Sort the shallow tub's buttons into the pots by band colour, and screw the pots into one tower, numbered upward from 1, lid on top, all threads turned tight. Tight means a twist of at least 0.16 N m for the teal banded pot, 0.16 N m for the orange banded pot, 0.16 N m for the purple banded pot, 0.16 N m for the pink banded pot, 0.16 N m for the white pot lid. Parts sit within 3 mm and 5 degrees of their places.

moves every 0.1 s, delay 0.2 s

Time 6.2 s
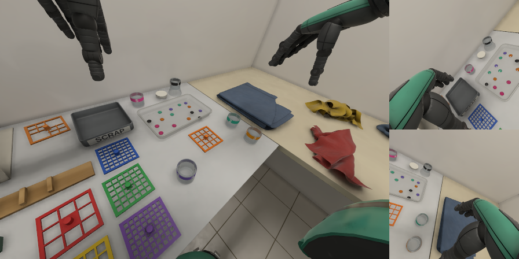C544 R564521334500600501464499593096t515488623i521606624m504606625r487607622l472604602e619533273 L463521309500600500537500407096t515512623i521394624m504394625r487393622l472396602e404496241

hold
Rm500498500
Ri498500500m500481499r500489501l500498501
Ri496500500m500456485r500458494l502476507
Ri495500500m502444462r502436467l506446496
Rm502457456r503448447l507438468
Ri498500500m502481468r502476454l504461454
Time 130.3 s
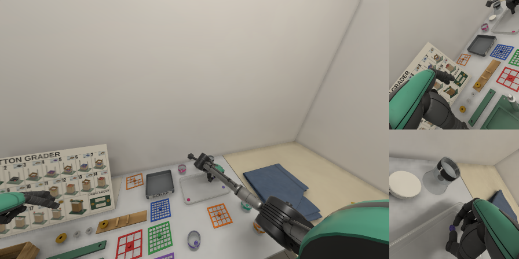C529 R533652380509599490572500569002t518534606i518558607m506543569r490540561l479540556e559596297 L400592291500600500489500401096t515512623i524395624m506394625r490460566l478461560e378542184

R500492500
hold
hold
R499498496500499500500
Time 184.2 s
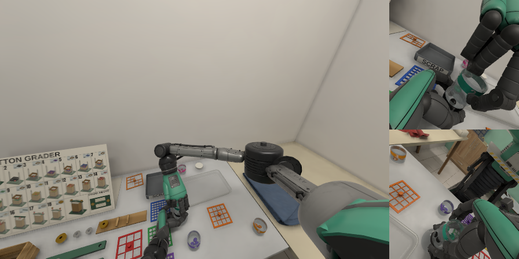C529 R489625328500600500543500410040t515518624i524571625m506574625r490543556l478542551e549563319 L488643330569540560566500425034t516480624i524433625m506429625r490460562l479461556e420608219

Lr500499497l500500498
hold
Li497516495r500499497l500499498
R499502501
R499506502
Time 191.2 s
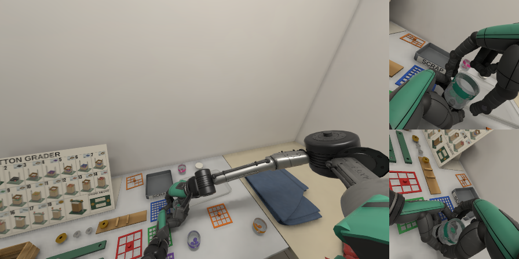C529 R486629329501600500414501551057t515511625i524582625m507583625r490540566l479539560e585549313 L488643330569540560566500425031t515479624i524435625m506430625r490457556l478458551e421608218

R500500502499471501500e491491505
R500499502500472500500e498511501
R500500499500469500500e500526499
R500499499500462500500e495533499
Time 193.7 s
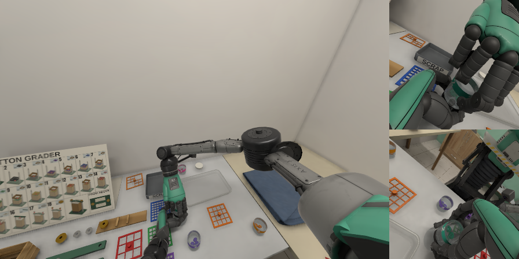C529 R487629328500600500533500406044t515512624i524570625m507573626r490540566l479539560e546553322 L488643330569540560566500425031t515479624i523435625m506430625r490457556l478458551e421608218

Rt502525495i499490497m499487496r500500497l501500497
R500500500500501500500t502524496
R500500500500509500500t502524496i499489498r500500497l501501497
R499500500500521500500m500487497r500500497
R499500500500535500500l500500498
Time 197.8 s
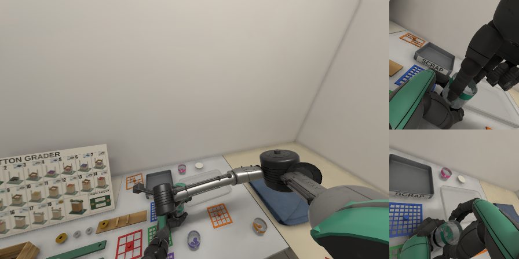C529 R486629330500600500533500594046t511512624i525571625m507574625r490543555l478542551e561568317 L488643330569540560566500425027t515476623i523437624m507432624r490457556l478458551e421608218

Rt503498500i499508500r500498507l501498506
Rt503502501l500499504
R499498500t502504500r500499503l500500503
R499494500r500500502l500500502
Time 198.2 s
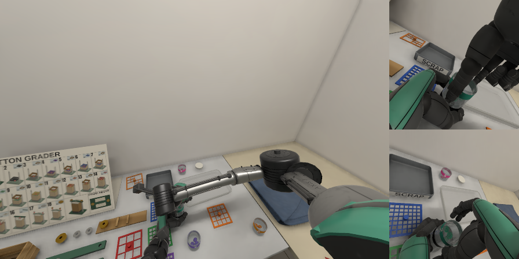C529 R487629330500600500533500594059t513508624i524581625m507582626r490541561l478540555e561568317 L488643330569540560566500425027t515476623i523437624m507432624r490457556l478458551e421608218

R500488500r500500502
R500481501
R501480500t501499500i500502500m499501500r500500502l500500501
R503484499500499500500
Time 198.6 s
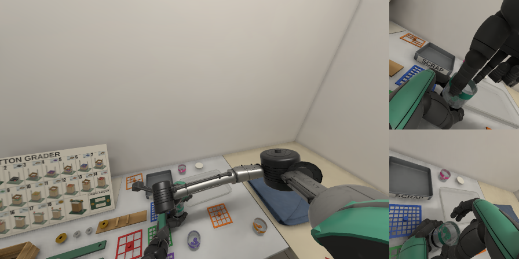C529 R487626330500600500533500594056t514511624i524582625m507583625r490541564l478540558e561567317 L488643330569540560566500425027t515476623i523437624m507432624r490457556l478458551e421608218

R509490499500496500500m500501500
R521494497500491500500r500499501l501499501
R535498496499485500500
R550503494499479500500e568480480
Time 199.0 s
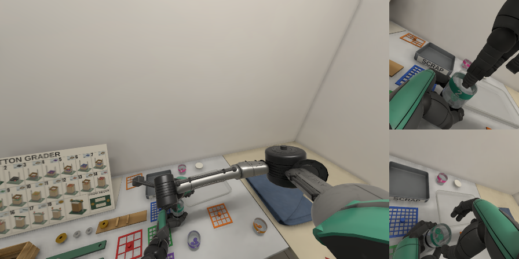C529 R489620330500600500530500595058t515510624i524584625m506583625r490541565l478540559e564564318 L488643330569540560566500425027t515476623i523437624m507432624r490457556l478458551e421608218

R559508492499475500500e580475466
R564511490500473501500e585471448
R565513489500472501500
R566513489500472500500
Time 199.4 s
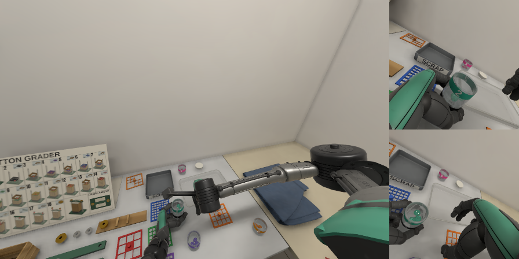C529 R509622327500600500499500600058t515510624i524584625m507584625r490540566l479539559e589557309 L488643330569540560566500425027t515476623i523437624m507432624r490457556l478458551e421608218

R566514490499471500500
R566514491499471501500
R562513492500473501500
R552510493500479501500
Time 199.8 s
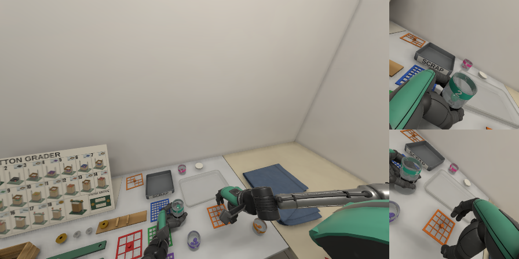C529 R536628323501600500459501591059t515510624i524584625m507584625r490540566l479539559e617543280 L488644330569540560566500425027t515476623i523437624m507432624r490457556l478458551e421608218

R543508495500483501500
R537508496500484501500
R533507497500486500500
R528506498500489500500
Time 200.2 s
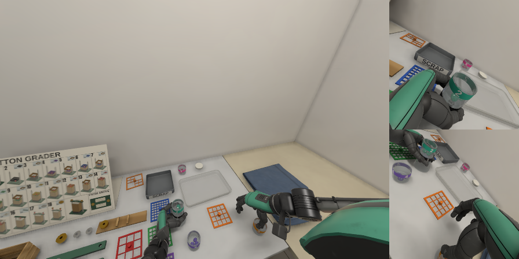C529 R557632319500600500434500575059t515510624i524584625m507584625r490540566l479539559e621529262 L488644330569540560566500425027t515476623i523437624m507432624r490457556l478458551e421608218

R519504498500492500500
R511503498500495500500
R504501498
hold
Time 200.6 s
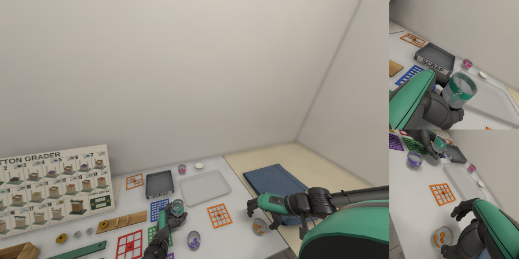C529 R567634318500600501423500564059t515510624i524584625m507584625r490540566l479539559e617517268 L488644330569540560566500425027t515476623i523437624m507432624r490457556l478458551e421608218

hold
R500501500
R499507501
R499514501
R499520501
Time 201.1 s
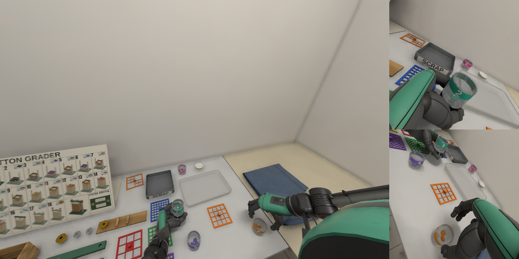C529 R568634318500600500423500564059t515510624i524584625m507584625r490540566l479539559e616516269 L488644330569540560566500425027t515476623i523437624m507432624r490457556l478458551e421608218

R500523501
R500519500500499500500
R500511500
R500504500
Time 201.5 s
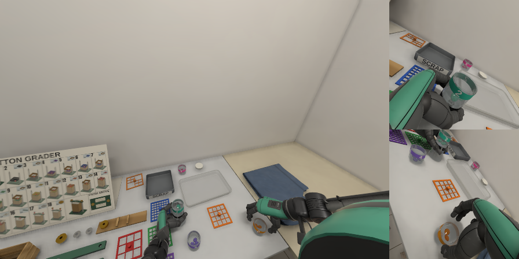C529 R567641318500600500423500564059t515510624i524584625m507584625r490540566l479539559e619524270 L488644330569540560566500425027t515476623i523437624m507432624r490457556l478458551e421608218

R499501500t500504500i500497500m500497500
Rt500506500i500495500m500495500
Ri500495500m500495500
Rt500505500i500495500m500495500
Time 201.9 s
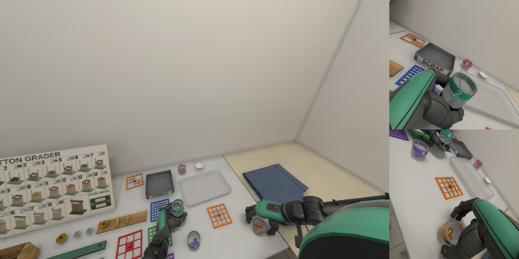C529 R567645318500600500423500563058t515510624i524583625m507583625r490540566l479539559e619527270 L488644330569540560566500425027t515476623i523437624m507432624r490457556l478458551e421608218

Rt500504500i500495500m500495500
Ri500495500m500495500
Rt500499500i500495500m500499500
Ri500495500
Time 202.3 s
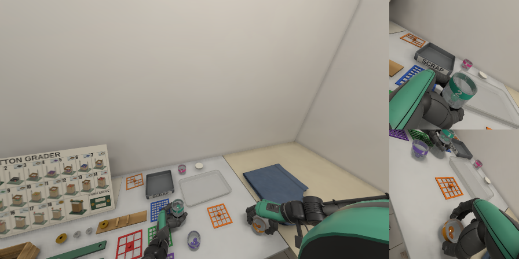C529 R567645318500600500423500563045t515517624i524577625m507577626r490540566l479539559e619527270 L488644330569540560566500425027t515476623i523437624m507432624r490457556l478458551e421608218

Ri500499500m500499499
Rt500509499i500498499m500495498r500500499l500500499
Rt501518498i499495499m500492498r500500497l500500497
Rt501522496i499492498m499490498
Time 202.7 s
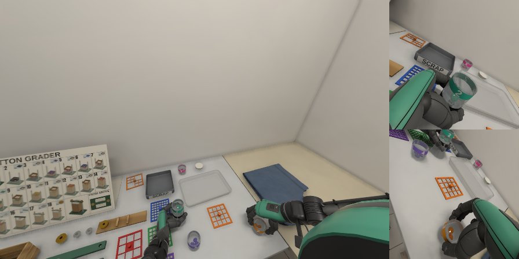C529 R567644318500600500423500563044t515515624i524573626m507576625r490540566l479539559e619527270 L488644330569540560566500425027t515476623i523437624m507432624r490457556l478458551e421608218

Ri499491498r500500497
Rt501520496i499489498m499488497r500500497l501501498
Rm500488497l501501498
Rr500500497l501501498
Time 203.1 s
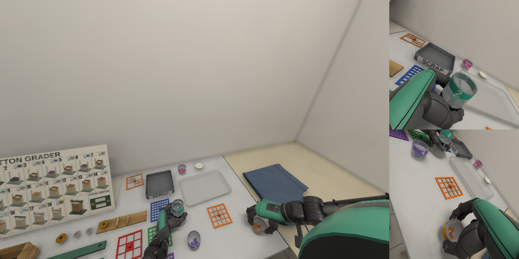C529 R567644318500600500423500563040t515519624i524573625m506575625r491540563l479539557e619527270 L488644330569540560566500425027t515476623i523437624m507432624r490457556l478458551e421608218

Rr500500497l500500498e501503497
hold
Ri499491498r499501497l500500498
Re501502497
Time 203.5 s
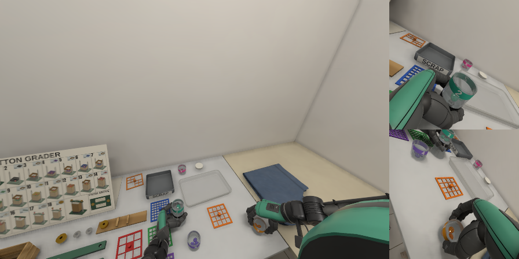C529 R567644318500600500423500563040t515518624i524572625m506574625r491540560l479540554e619528270 L488644330569540560566500425027t515476623i523437624m507432624r490457556l478458551e421608218

hold
Rr500501499l500501499
Re501502498
hold
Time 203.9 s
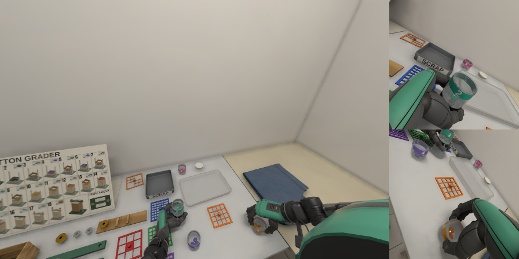C529 R567644318500600501423500563040t516518624i524572625m506574625r490541557l479540552e620528269 L488643330569540560566500425027t515476623i523437624m507432624r490457556l478458551e421608218

Rr500502499l500501499e501502498
hold
R500500500e501504497
Re502503495
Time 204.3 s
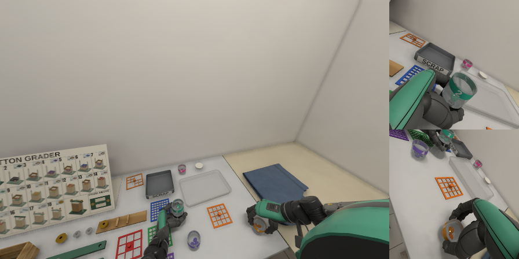C529 R567644319500600501423500563040t516518624i524572625m506574625r490542556l478541551e620529268 L488644330569540560566500425027t515476623i523437624m507432624r490457556l478458551e421608218

hold
Re501504497
R500499500e502504494
R500497500e501499496
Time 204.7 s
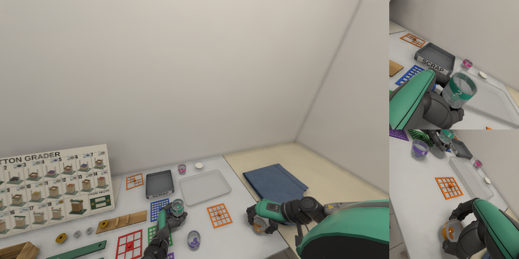C529 R567644319500600501423500564040t516518624i524572625m506574625r490543556l478542551e620529267 L488643330569540560566500425027t515476623i523437624m507432624r490457556l478458551e421608218

R500493500e500495497
R500487500e500490494
R500484501e500489492
R499485500e499490494
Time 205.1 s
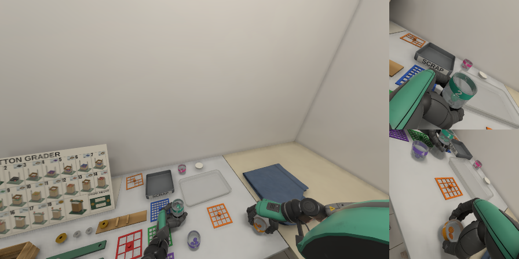C529 R567643318500600501423499563040t516518624i524572625m506574625r490543556l478542551e621529265 L488644330569540560566500425027t515476623i523437624m507432624r490457556l478458551e421608218

R495485501499496500500e500493494
R487481502499489500500e501498494
R476478504500480500500e501505499
R464477505500469500500e501514509
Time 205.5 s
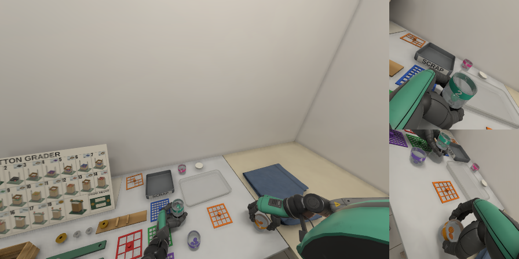C529 R567637319500600500422500562040t516518624i524572625m506574625r490543556l478542551e621525262 L488644330569540560566500425027t515476623i523437624m507432624r490457556l478458551e421608218

R452479505500459501500
R444481507500452501500
R441483508500449500500
R440483508500448500500
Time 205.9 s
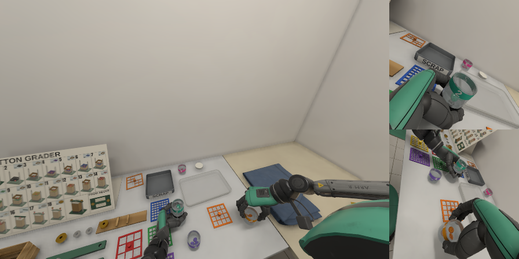C529 R553628320500600500403500526040t516518624i524572625m506574625r490543556l478542551e621531266 L488644330569540560566500425027t515476623i523437624m507432624r490457556l478458551e421608218

R440483508500449500500
R439483507499449500500
R439484507500448500500e435534563
R438485507500447500500e423524558 Lt505470490m498518492
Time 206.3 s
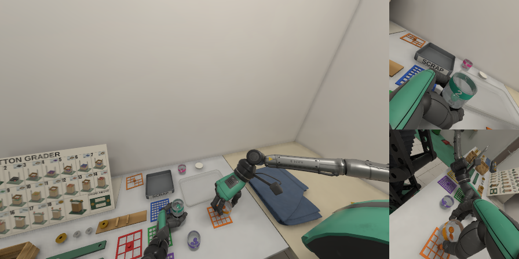C529 R529621324500600500411500455040t516518624i524572625m506574625r490543556l478542551e611548289 L488644330569541560566500425027t515476623i523437624m507432624r490457556l478458551e421608218

R440488507500449500500
R444493505500453499500
R453497504500460499500
R465499502500471500500
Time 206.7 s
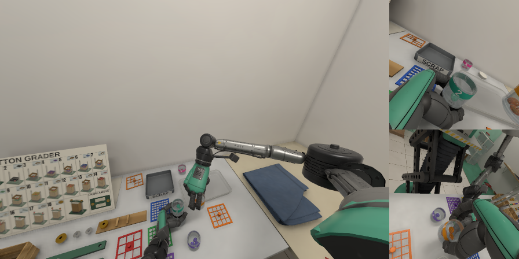C529 R504615327500600500463500407040t516518624i524572625m506574625r490543556l478542551e581559313 L488644330569540561566500425027t516476623i523437624m506432624r490457556l478458551e421608218

R479500502500482500500
R491501501501491500500
hold
hold
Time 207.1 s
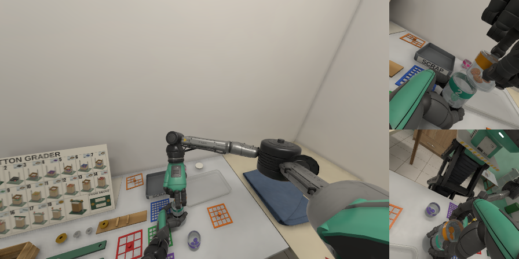C529 R489615328500600499507499400040t516518624i524572625m506574625r490543556l478542551e557560320 L488643330569540560566500425026t516476623i523437624m505432624r490457556l478458551e421608218

hold
R498503500 Lt503470490
R496506500
R495509500
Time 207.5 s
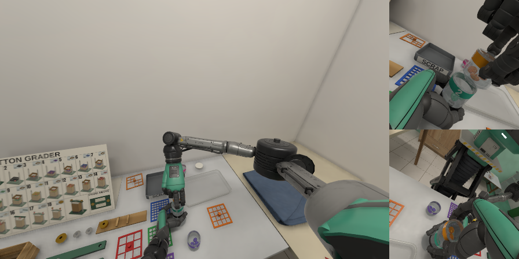C529 R488615329500600500510500400040t516518624i524572625m506574625r490543556l478542551e556560320 L488643330569540560566500425026t516476623i523437624m505432624r490457556l478458551e421608218

R495510500
R497509500
R499506500500502500500
R500505500500510500500
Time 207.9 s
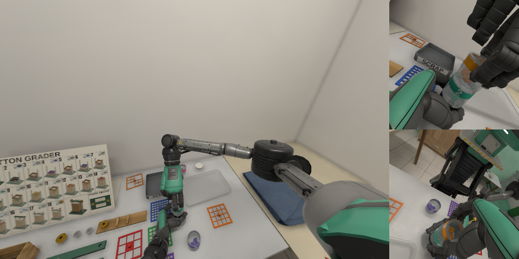C529 R486618329500600500509500400040t516518624i524572625m506574625r490543556l478542551e554562320 L488644330569540560566500425026t516476623i523437624m505432624r490457555l478458551e421608218

R500505500500521500500 Lt502470491m500518493
R499506500500535500500
R499506500501546500500
R499506500501551500500
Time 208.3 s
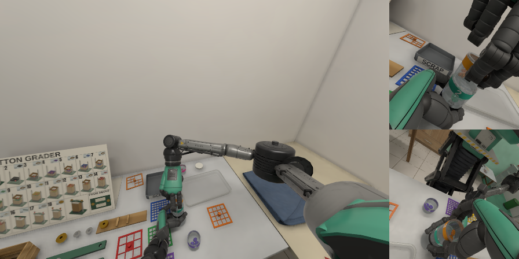C529 R486619329500600500496500400039t516518624i524572625m506574625r490543556l478542551e556562320 L488644330569540560566500425026t516476623i523437624m506432624r489457556l478458551e421608218

R499506500500552501500t499521495
R498506500500553501500
R498506501500553500500
R499506501500552500500
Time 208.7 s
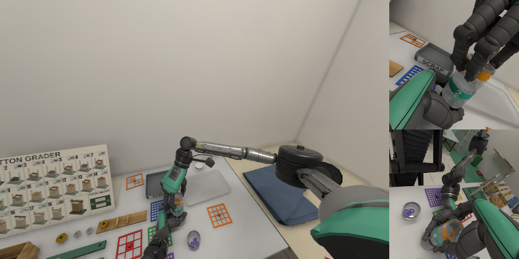C529 R485619329501600500435501424039t516518624i524571625m506574625r490543556l478542551e573563316 L488644330569540560566500425026t515476623i523437624m506432624r489457556l478458551e421608218

R499506501500549501500
R499505501500534501500
R499505501500518501500
R499505502500509500500
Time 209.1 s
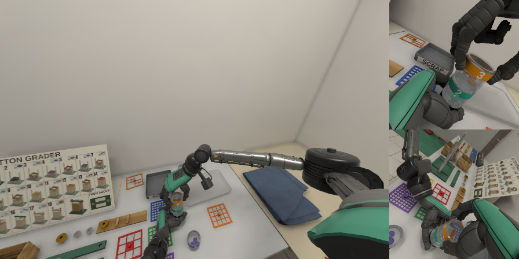C529 R485619329500600500401500486039t515518624i524571625m506574625r490543556l478542551e587561310 L488644330569541560566500425026t515476623i523437624m506432624r489457556l478458551e421608218

R500505501500507500500
R500505501500506500500e502508496
R497505499500505500500e499518494
R491503496501503500500e493540487
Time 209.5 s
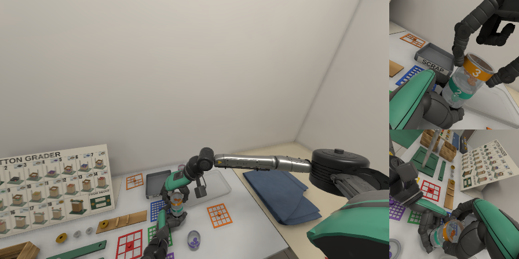C529 R485619329500600500400500504039t515517624i524571625m506573625r490543556l478542551e589560309 L488644330569541560566500425026t515476623i523437624m506432624r489457556l478458551e421608218

R493502498500504501500e490559474
R502504503499508501500t503522496i498495499m501491497e491561465
R506505505499509500500e493544470 Lt500471490
R504505503500508500500e493529479
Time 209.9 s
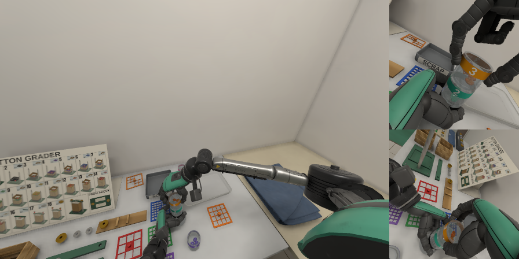C529 R483618328500600501400500510040t513516624i524569625m506572625r490543556l478542551e587574304 L487643330569540561566500425025t516475623i523437624m507432624r489457556l478458551e420608218

R500504502500507500500e491523483
R499503501500506500500e489524482
R499503502500507500500e487525480
R500504502500507500500e486524480
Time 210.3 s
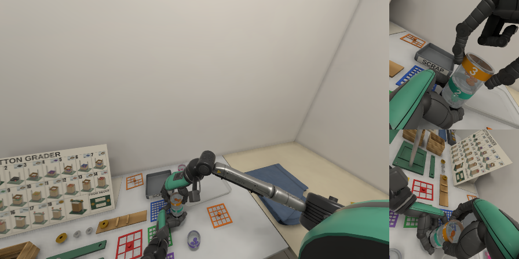C529 R484619329500600500402500521040t515517624i523571625m507573625r490543556l478542551e584588294 L488644330568541560566500425026t515475623i523437624m507432624r489457555l478458551e421608218

R500503502501507500500e486521481
R500503502501507500500e485519480
R499503502500512500500e472529467
R499502502500519500500e455536452
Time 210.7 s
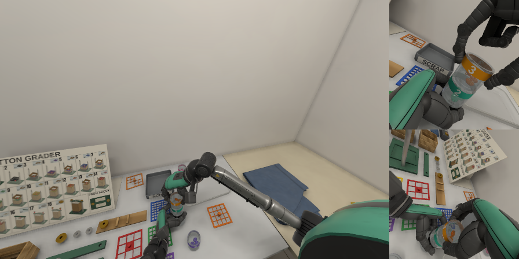C529 R484619329500600500404500530040t515516624i523571625m507573625r490543556l478542551e578597287 L488643330568541560566500425026t515475623i523437624m507432624r489457555l478458551e421608218

R500500502500517500500e460528460
R501496501
R501496502t502523496i499493499
R501496502501501500500
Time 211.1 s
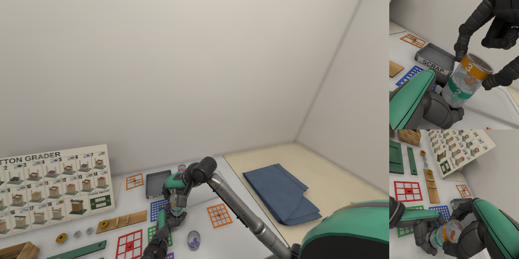C529 R484619329500600499412500548040t515517624i523571625m507573625r490543556l478542551e564609272 L488643330568541560566500425026t515475623i523437624m507432624r489457556l478458551e421608218

R500497501
hold
Rt502522495i498490498m499488496
R500499501t502523495i498489498m499487496
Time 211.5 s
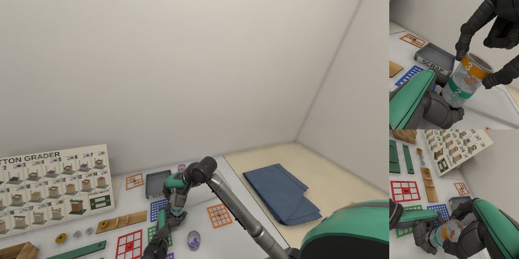C529 R485619329500600500413501550040t515518624i524572625m507574625r490543556l478542551e563609271 L488643330569541560566500425025t516475623i523437624m506432624r489457555l478458551e421608218

R501501501t502520496i498491498m499489497
R501501500t501508499i499496499m500495499
Rt499500500i500501500m501501500
Rt499499500i500502500m501502500
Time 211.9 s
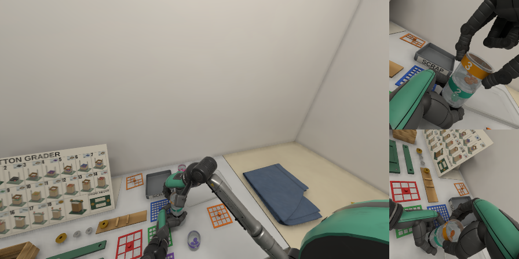C529 R485619329500600500413500550040t516518624i523572626m506574625r490543556l478542551e563609271 L488643330569541560566500425025t516475623i523437624m506432624r489457555l478458551e421608218

Rt499499500i500502500m501502500
Rt500499500i500503500m500503500
Rt499496500i500505500m500505500
Ri500506500r500499502l500499501 Lt499471490
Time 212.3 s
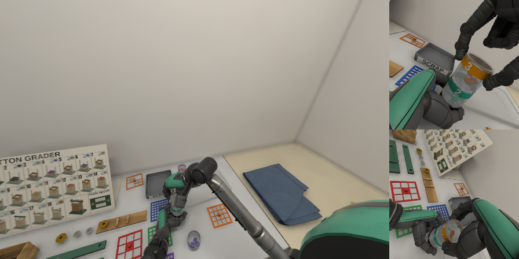C529 R485619329500600500413500550045t516515625i523574626m507576626r490543556l478542551e564609271 L488643330569541560566500425026t516475623i523437624m506432624r489457555l478458551e421608218

Rt499497500r500498506l501498505
Rt499500500m499500500r500498505l500498504 L500501500
R500500500500499500500t500500499i500502500m499501500r500497505l501498506
R500500500500492500500t500499500i500503500m499502500r500498503
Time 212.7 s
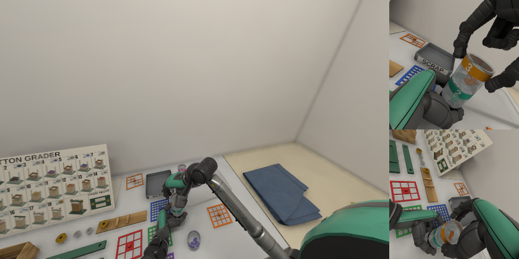C529 R485619329500600500413500550054t515512625i523580626m507581626r490541559l478540554e564609271 L488643330569541560566500425026t515476623i523438624m507432624r489457555l478458551e421608218

R500500500500482500500i500502500r500499503l501500504
R500501500500468500500l500500502
R500501499499456500500r500500502
R500500499499450500500r500501501e495485534
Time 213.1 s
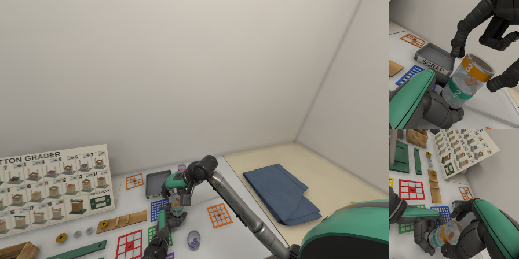C529 R485619329500600500406500535057t515511624i523583626m506582626r490539564l479539559e565608273 L488643330569541560566500425026t515476623i523438624m507432624r489457555l478458551e421608218

R500500500500448500500r500501501
R500500500500448500500r500501501
R500500499499448500500e489473542
R500500499499448500500e494462547
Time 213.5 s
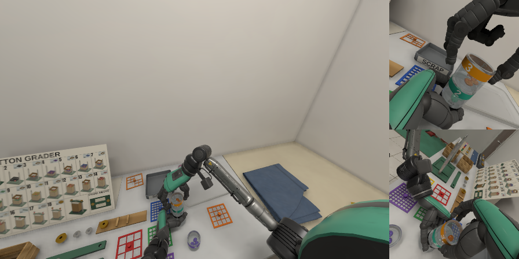C529 R485619328500600501406501466057t515511625i523583626m506583626r490540565l478539559e563603286 L488644330568541560566500425026t515476623i523438624m507432624r489457555l478458551e421608218

R502500501500449500500e494454548
R502500502500449500500e488452543
R502501501499449500500e480453536
R501500501499457500500e479460526
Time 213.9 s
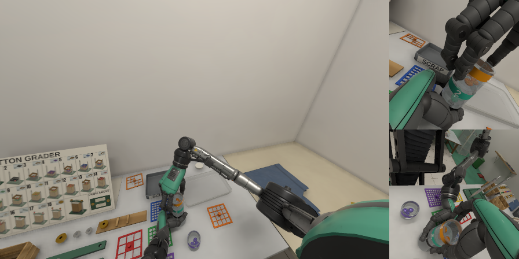C529 R485619328500600501453501412057t515510625i523583626m506583626r490540566l478539559e560589304 L488644330569541560566500425026t515476623i523438624m507432624r489457555l478458551e421608218

R500499501499468500500t500501500i500499500m500498500e482470517
R500500501500481500500t500505500i500495500m500495500
Rm500495500
Ri500495500m500494500
